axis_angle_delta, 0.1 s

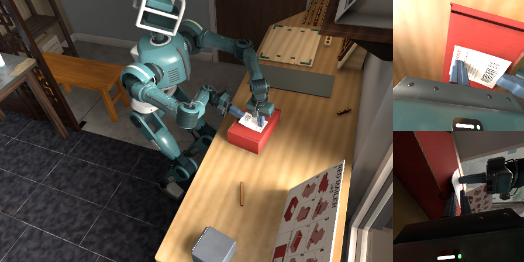R 469 -29 100, 97 -6 -24, 24 -2 97, 10. L 568 -29 92, 10 1 -99, -99 1 -10, 0. Base. Camera 955 -978 1145, -43 53 -73, 83 54 -10

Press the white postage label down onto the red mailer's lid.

right position: -1.8 -1.5 1.9; rotation: 0.42 0.90 -0.12 4.3
left position: 0.0 0.0 -0.7; rotation: 0.41 0.90 -0.13 0.3; gripper: 0.0
base: 0.0 0.0 0.0
